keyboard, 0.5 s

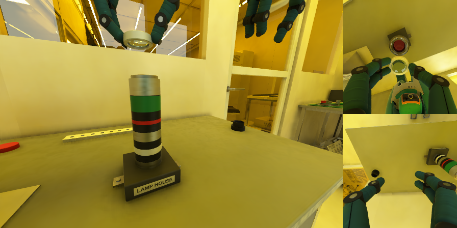R 203 -116 269, -8 97 23, -92 2 -40, 65, tips 0 -42 146, 12 40 146, -12 40 147. L -50 -83 201, 0 100 -1, 100 0 -5, 36, tips 0 27 145, 12 -27 146, -12 -27 146. Base. Camera 198, 0 22 98, 100 0 0

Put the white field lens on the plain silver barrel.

L> f5 w11 x15
